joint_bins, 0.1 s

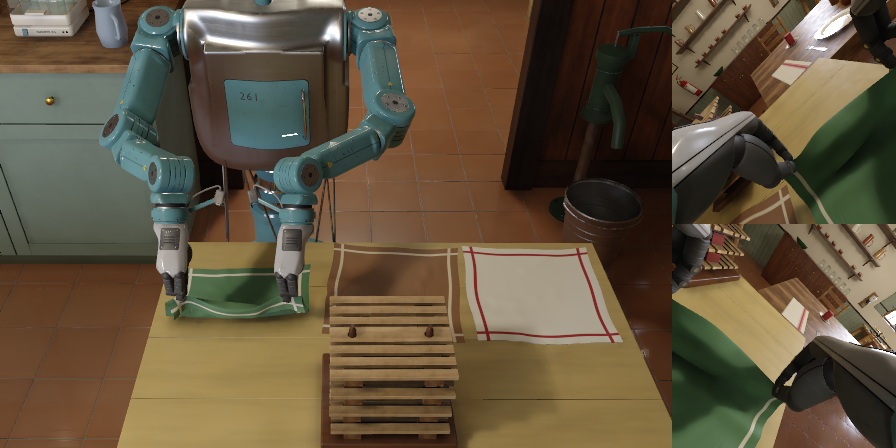R joints 76 10 -48 62 27 -77 36, 707 -120 884, 0 0 -100, 100 -2 0, 0, tips 15 41 122, 17 54 124, 7 45 63. L joints 89 11 -75 57 47 -67 47, 708 77 884, -1 0 -100, -100 3 1, 0, tips 14 -41 122, 17 -55 123, 7 -45 63. Torso joints 228. Base. Camera 1622 161 1779, -78 0 -62, 0 100 0

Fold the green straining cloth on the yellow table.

130 124 128 116 128 136 125 0 128 128 128 128 128 128 128 128 128 127 123 128 116 129 134 123 0 128 128 128 128 128 128 128 128 128 128 128 128 128
